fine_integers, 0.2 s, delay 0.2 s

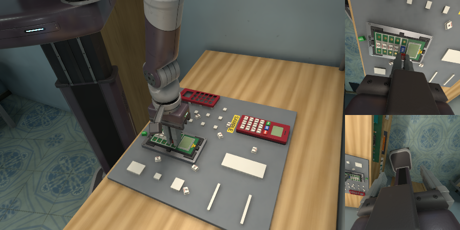R 342 -77 287, 0 0 -100, 0 -100 0, 94. L 252 365 63, -1 0 -100, 45 89 0, 10. Base. Camera 716 427 572, -74 -9 -67, -1 99 -12
34179,-7704,28667,31400,-1,-29,9400,25155,36542,6348,-7267,-30478,-29,1019,0,0,0

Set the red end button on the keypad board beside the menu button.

34135,-7634,28683,31412,0,-13,9400,25410,36174,5478,-7402,-30509,33,817,-3,2,-3
